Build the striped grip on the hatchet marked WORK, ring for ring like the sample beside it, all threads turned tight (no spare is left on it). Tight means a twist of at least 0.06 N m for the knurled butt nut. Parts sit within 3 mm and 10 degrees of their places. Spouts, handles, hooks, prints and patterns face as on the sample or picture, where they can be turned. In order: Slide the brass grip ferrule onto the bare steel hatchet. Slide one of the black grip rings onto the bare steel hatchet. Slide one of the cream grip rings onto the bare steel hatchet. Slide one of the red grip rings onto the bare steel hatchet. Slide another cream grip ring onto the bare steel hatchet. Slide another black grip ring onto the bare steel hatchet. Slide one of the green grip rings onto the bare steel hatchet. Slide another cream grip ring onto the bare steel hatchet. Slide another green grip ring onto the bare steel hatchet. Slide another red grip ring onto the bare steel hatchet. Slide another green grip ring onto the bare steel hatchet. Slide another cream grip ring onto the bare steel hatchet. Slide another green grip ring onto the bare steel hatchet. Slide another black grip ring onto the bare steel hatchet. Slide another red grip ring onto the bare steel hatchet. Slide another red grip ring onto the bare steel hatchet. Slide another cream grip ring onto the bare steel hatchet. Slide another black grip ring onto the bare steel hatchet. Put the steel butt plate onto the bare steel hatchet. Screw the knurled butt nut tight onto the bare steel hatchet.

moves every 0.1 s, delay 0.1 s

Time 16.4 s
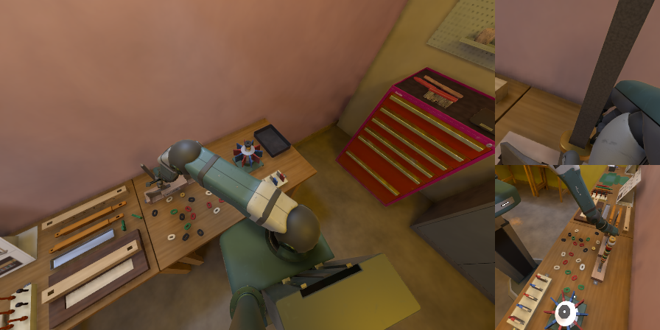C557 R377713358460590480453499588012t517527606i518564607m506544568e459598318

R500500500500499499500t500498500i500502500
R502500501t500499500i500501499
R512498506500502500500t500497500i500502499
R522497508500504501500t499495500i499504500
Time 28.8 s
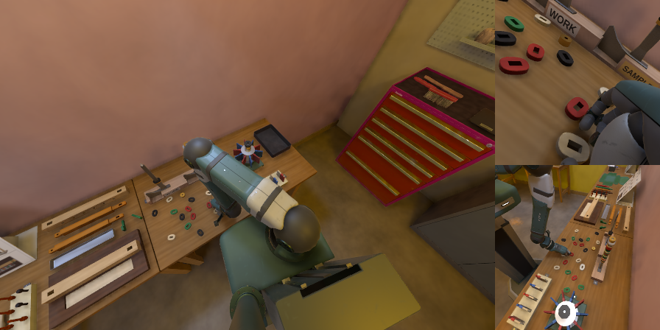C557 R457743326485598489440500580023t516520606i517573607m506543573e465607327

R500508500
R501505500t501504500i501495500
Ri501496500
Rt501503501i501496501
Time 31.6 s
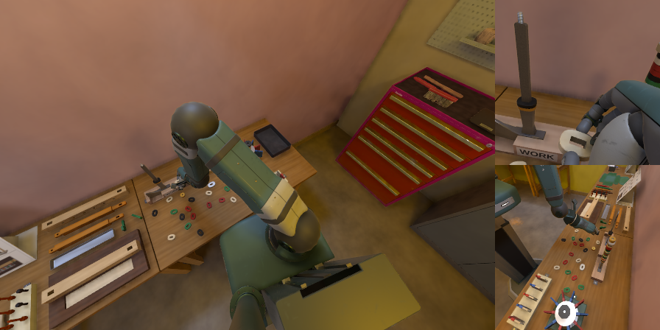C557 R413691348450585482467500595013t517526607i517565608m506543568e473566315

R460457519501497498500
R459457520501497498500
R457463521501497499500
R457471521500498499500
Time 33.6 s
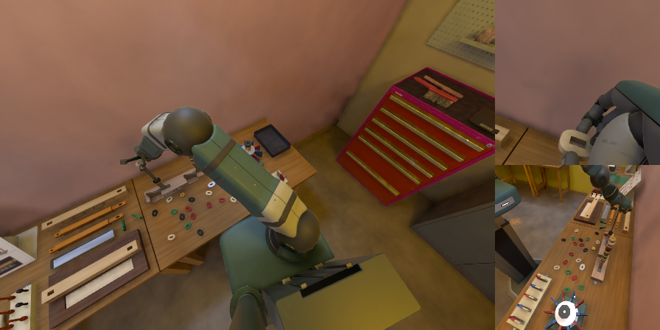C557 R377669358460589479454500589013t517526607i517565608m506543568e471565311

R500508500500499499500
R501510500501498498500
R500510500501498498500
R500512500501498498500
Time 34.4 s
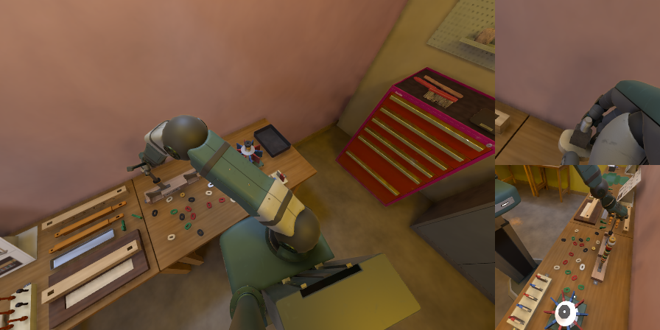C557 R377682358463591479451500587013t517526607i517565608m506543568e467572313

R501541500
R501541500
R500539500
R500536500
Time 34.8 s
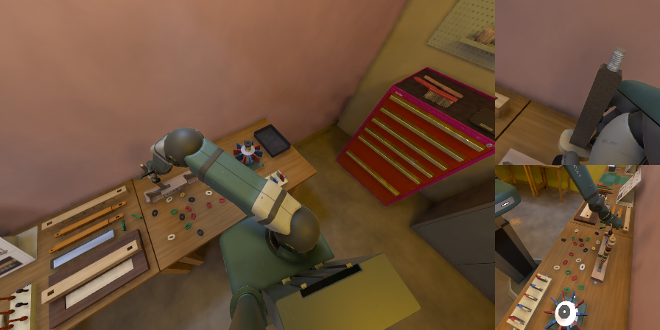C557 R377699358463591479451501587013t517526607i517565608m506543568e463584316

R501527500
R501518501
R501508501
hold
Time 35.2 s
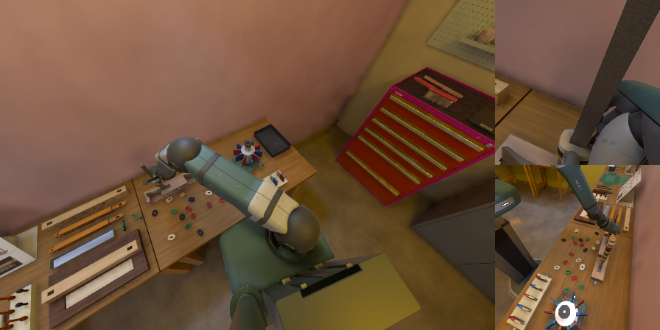C557 R377709358463591479451500587013t518527606i517565608m506543568e460594317

hold
hold
R500501500501499499500i500499500
R500501500501498499500t500499500i500501500
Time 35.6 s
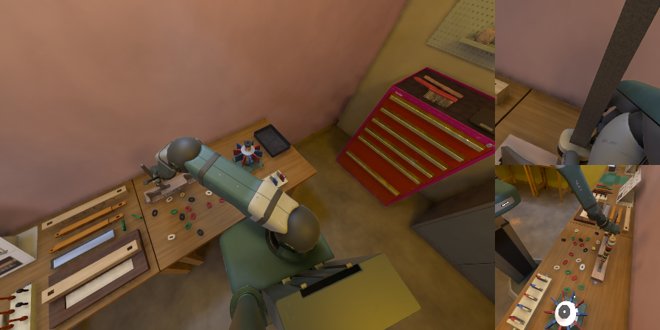C557 R377709358463591479451500587013t518526606i517565608m506543568e460594317

R502501501
R510500505500502500500t500496501i500503500
R521499509499505501500t499494502i500504500
R532501507499505501500t498493500i499509499m500500503
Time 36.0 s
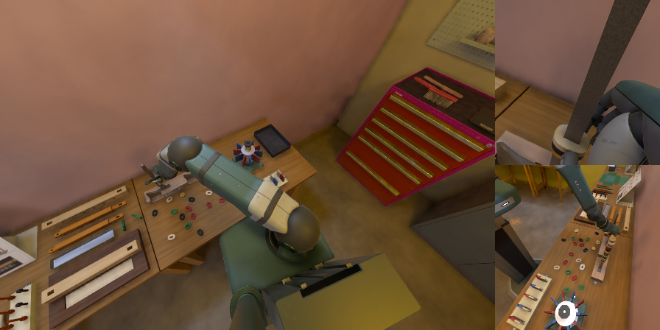C557 R380710360464591480452500588017t518524607i517568608m506543568e461593318

R542507501500504500500t498496499i499507499m500500504
R548513493500503500500m500500504
R551519487500503499500i500501500m500500503
R552521485500503499500
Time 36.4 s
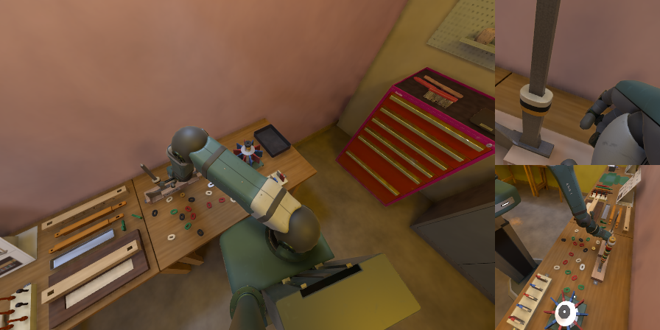C557 R398713359462591482457500590026t516519606i516575607m506543573e464588321

R553521484500503499500
R553521485500504499500
R552521485500504499500
R552521485500504500500
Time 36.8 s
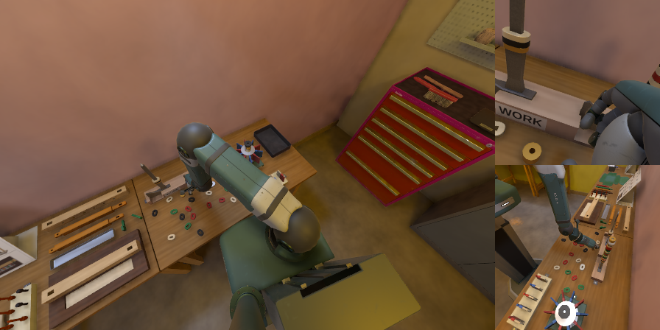C557 R420722352462591484462500592026t516519606i517575608m506543574e467589324

R552521484500504499500
R553521484500505499500
R553521484500505499500
R551520485500506500500
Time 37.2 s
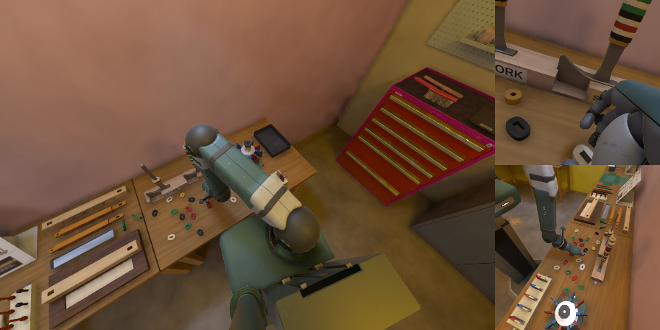C557 R443731345461591487468500595026t516519606i517575608m506543574e469595330

R548519486500506500500
R539516489500505499500
R528511493500504499500
R514506496
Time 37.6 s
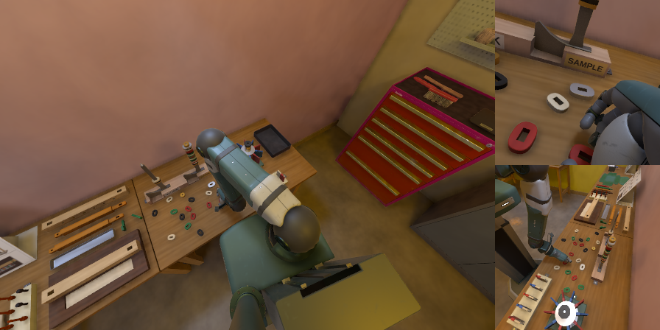C557 R460738339461592490475500597026t516519606i517575608m506543574e473606336

R505502499
hold
hold
R499504506499504503500t501502501
R499507511499508506500t500501500i500498499m500500499
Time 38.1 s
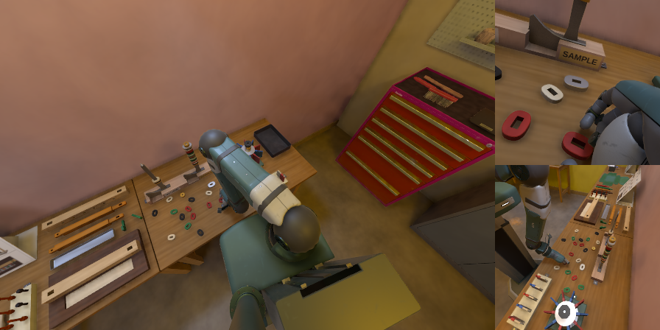C557 R463739339461592491477500597026t516519606i517575608m506543574e474609338

R500509510499507506500t500502500i500497500m500500501
R500510506499505504500t500501500i500498500m499500500
R500510503t500503500i500496500m500500501
R500508501t501503500i501495500
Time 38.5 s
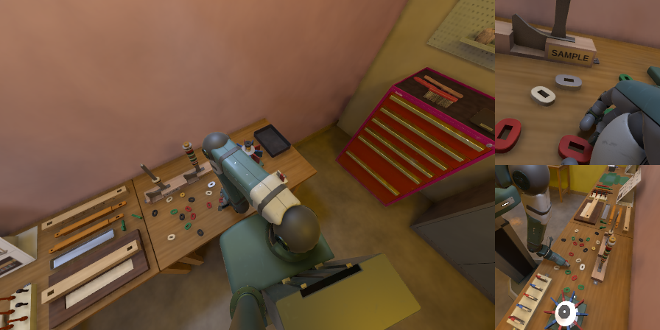C557 R462743342454588493486500599023t516520606i517573607m506543574e476614339

R501505501
R501502500t501503500i501496500
Rt500503500i500496500
R500500500t500503500i500496500
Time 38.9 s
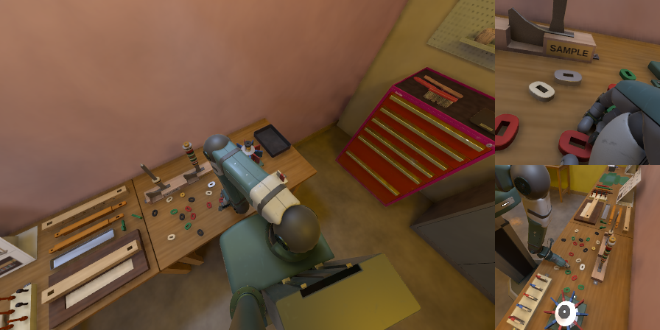C557 R462745343453588493486500599017t517523606i518568607m506543574e476616339

Rt500503500i500496500
Rt499500500i500499500m500500499
Ri500499499m500500497
R500501500501498498500t500502499i501497499
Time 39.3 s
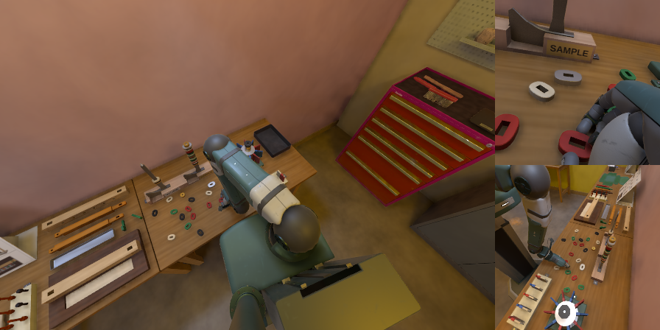C557 R462745343453588493486500599014t517525606i517565608m506543574e476616339

R499500500501496496500m500500497
R497489501501496497500m500500497
R493477502
R480467505500496500500i500497499m500500498
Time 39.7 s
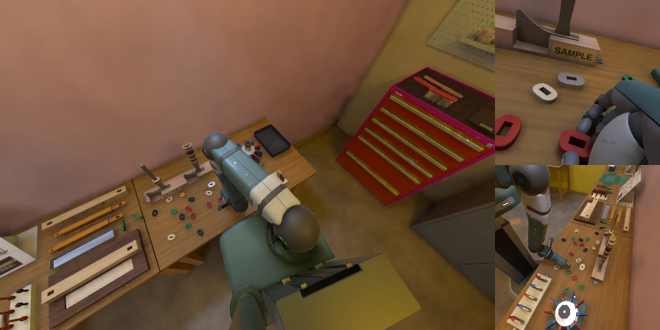C557 R462742343457590492482500598013t518526606i518565608m506543570e476613339

R466462508500494500500
R458459510500493500500
R456458510499494500500
R455458510499494500500
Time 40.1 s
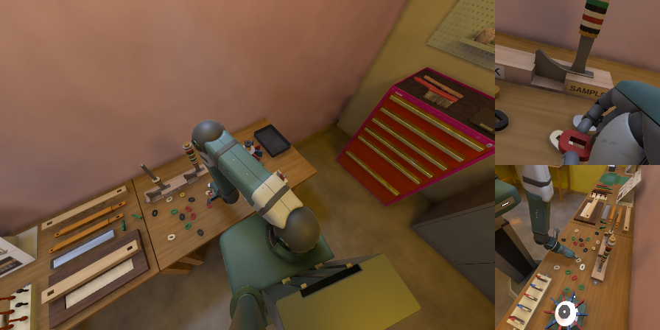C557 R448726347458590489474500597013t518526606i518565608m507543568e473595334

R455459510500494500500
R455459509500494500500
R455459509500495500500
R456459510500496501500
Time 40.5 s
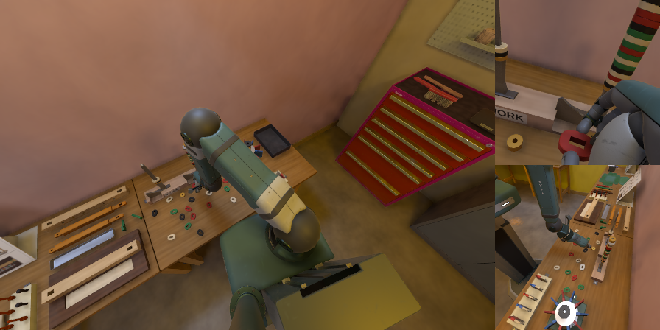C557 R429709351460590486467500594013t518526606i518565608m507543568e473577325

R456459510500496501500
R456459510500496500500
R456458510500496500500
R456459510500496500500
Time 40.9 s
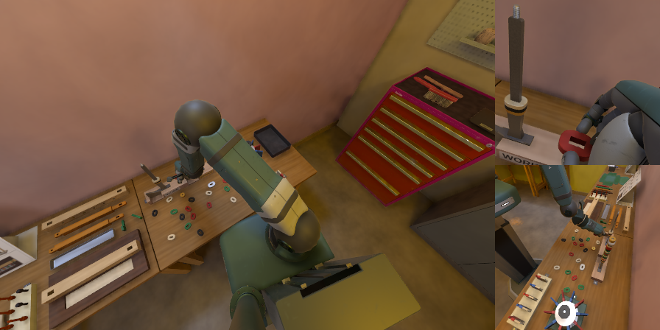C557 R410691356460590483461500592013t518526606i518565608m507543568e475566317

R456459510500497500500
R457460510500497501500
R459462509500497501500
R468470507
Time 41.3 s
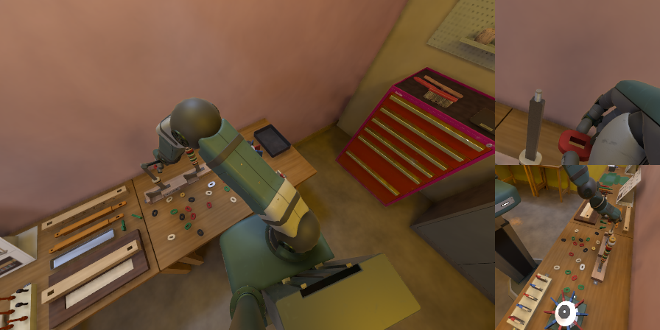C557 R392674360461590481457500590013t518526606i518565608m507543568e475562313

R478478505500499500500
R488489502
hold
R500500500
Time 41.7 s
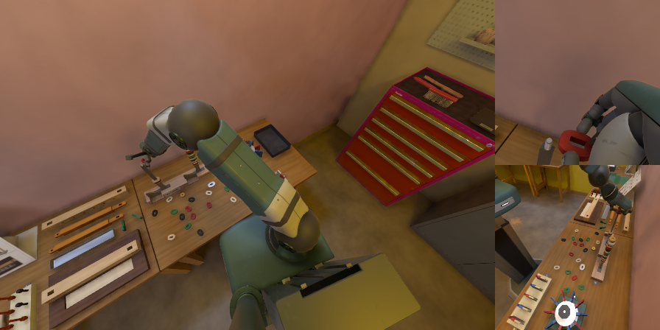C557 R384666362461590480455500589013t518526606i518565608m507543568e475561311

hold
R500500499
R494501496500499501500
R487502493
R485502492499499501500
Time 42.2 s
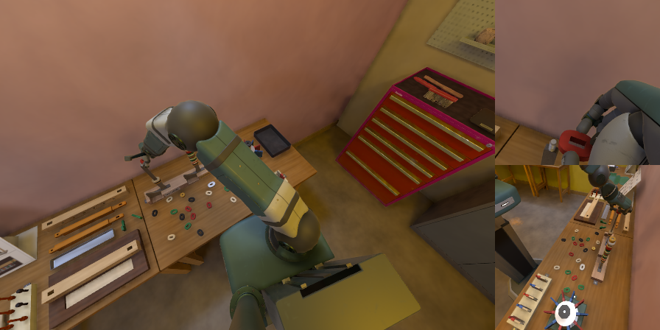C557 R382666361461590480455500589013t518526606i518565608m507543568e474562311

R486501492499499501500
R492502495
R497502498
R500503500
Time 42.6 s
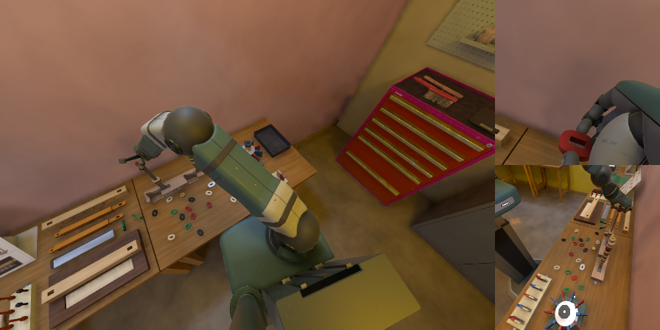C557 R377667358460589479454500589013t518526606i518565608m507543568e471564310

R500503500
R500504500
R500505500
R500508500
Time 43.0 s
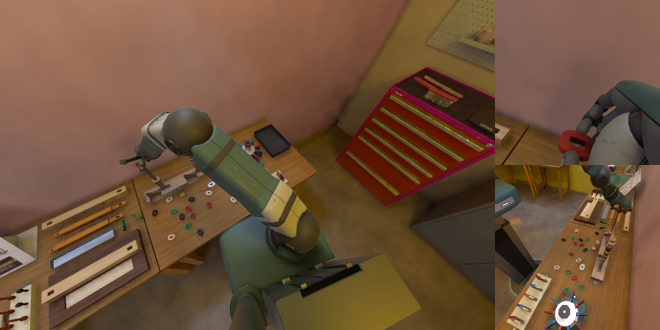C557 R377669358460589479454500589013t518526606i518565608m507543568e471565311

R501511500500501501500
R501514500499503503500
R501517500498504504500
R500528500498503503500
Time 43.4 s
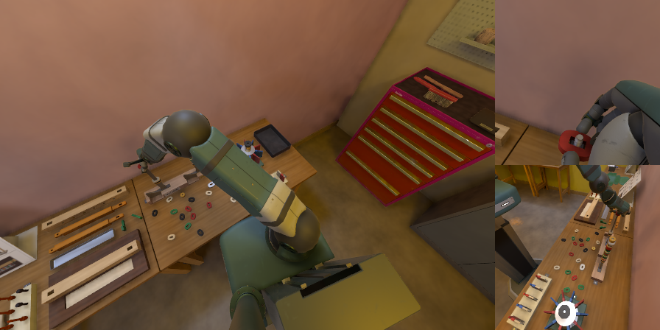C557 R377674358457588479456500590013t518526606i518565608m507543568e470568312

R500538500
R500544500
R500545500
R501545500
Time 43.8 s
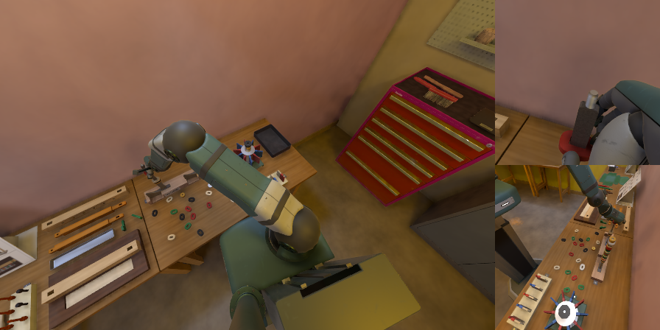C557 R377690358455587479458501591013t517526606i518565608m507543568e465577314

R501542500
R500533501
R500521501
R501510500
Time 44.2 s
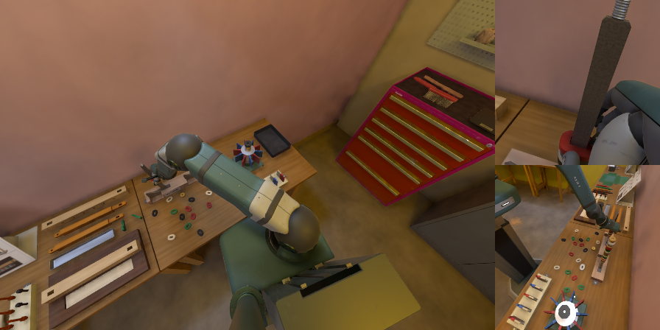C557 R377706358455587479458500591013t517526606i517565608m507543568e461590317

hold
hold
hold
R501501501500499499500i500498499
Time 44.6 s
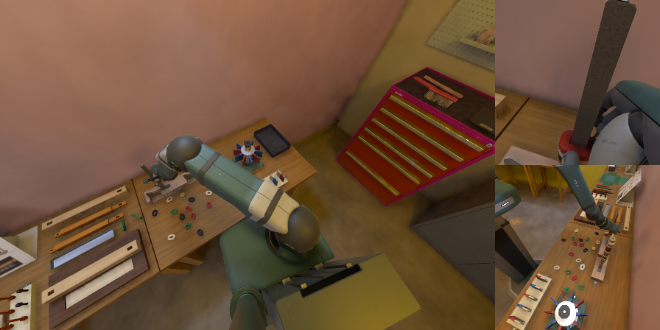C557 R377707358455587479458500591013t518526606i518565608m507543568e460592317

R500501500501499499500t499500500i500500501
R500500500501499499500t500498500i500502500
R502499501t500499500i500501500
R511498505500502500500t500497500i500502499
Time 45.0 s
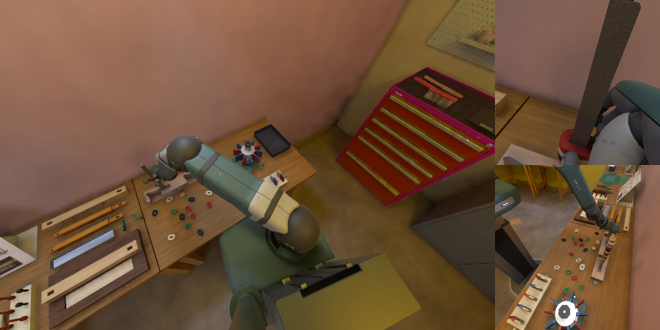C557 R377707358456588479456500590015t517525606i517567608m507543568e460592317

R522498509499504501500t499495500i499505500
R534501507500504500500t499493500i499509500m500500503
R543507501501503498500t499495500m500500504
R550514494501501497500m500500504
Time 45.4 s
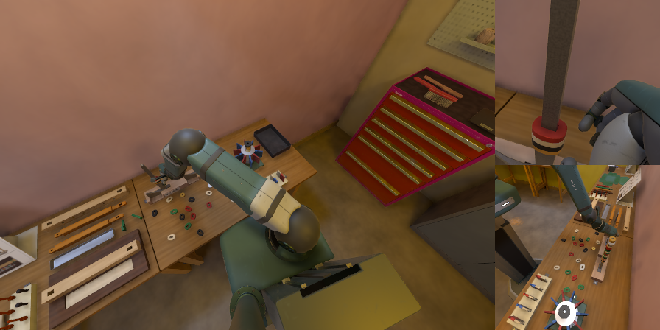C557 R388707361456588481460500592024t517519606i517574608m507543570e463589319

R553517490502500495500m500500503
R554519489502500495500
R555520488502500495500
R555520488502500495500
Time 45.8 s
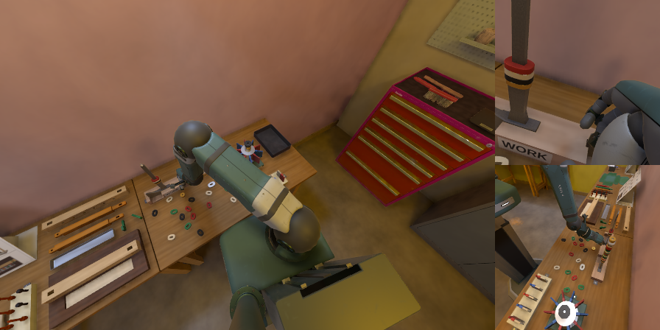C557 R410715356461590484461500592027t516518606i516576608m506543574e467585323

R555520488502500495500
R554520488502500495500
R554520489502501495500
R555520488501501495500
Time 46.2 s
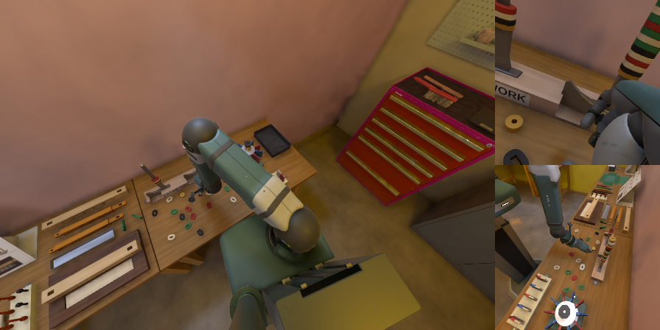C557 R434723351467593487461499592027t516518606i516576608m506543574e470587328

R555519489501502495500
R555520489502502495500
R554520489502503495500
R553519489501503495500
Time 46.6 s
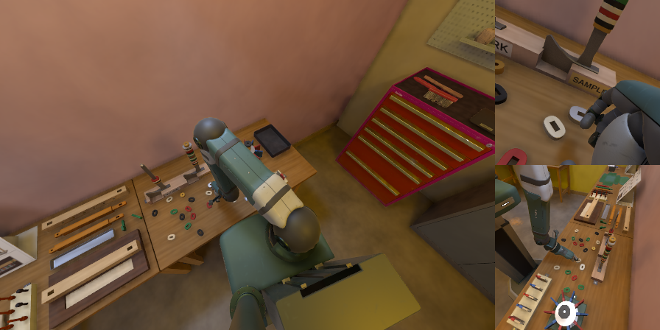C557 R457732346473596490464500593027t516518606i516576608m506543574e474594335

R550517489501504495500
R540514492501504496500
R529510495501503497500
R516506497
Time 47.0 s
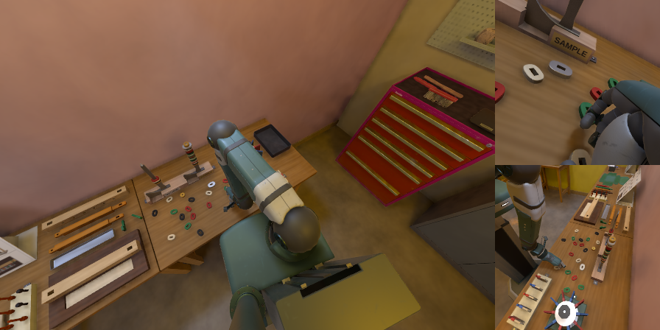C557 R476738341479597492469500595027t516518606i516576608m506543574e481604343

R506502499
hold
hold
R500501502502495496500t500498501i500502500
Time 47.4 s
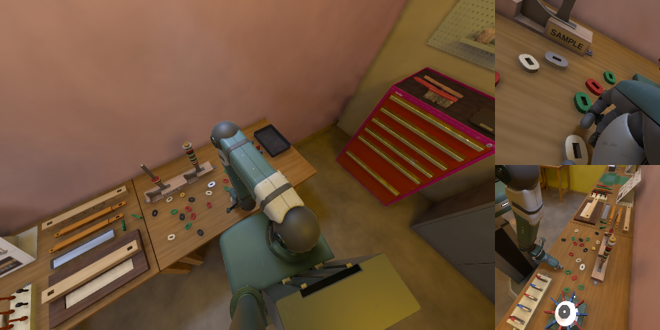C557 R478739341480598493470500595027t516518606i516576608m506543574e484606345

R501503503504488491500
R501504504506482487500
R502505505508478486500
R501506504507482488500
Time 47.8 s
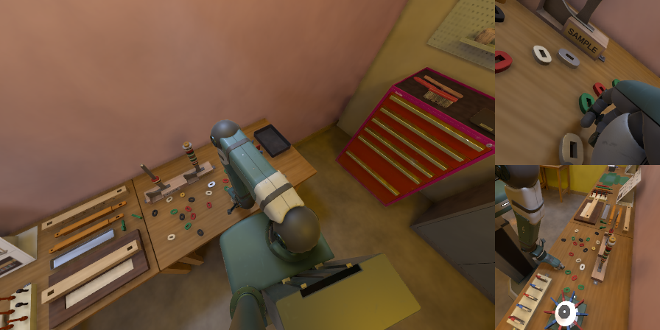C557 R479740342492600496455500589030t516516607i516578608m506543574e484605345

R501508502505488492500t500503499i500495500
R501509501t500504499
R500508500501498499500t500506499i500495500
R500505500i501495500
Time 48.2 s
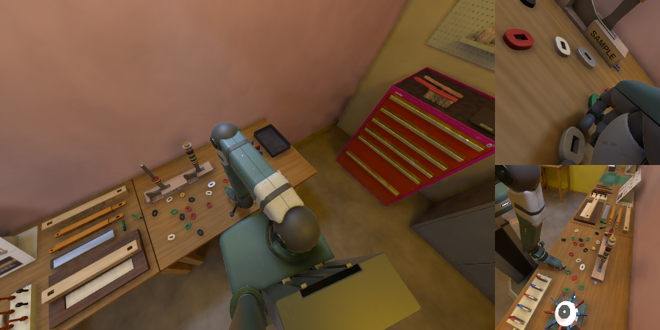C557 R480744344504600503439500579025t516519606i516574608m506543574e483607345

Ri501495500
Rt500498500i500499500
Rt500499500i500499499m500500498
Rm500500497
Rt500502500i500498500m500500497
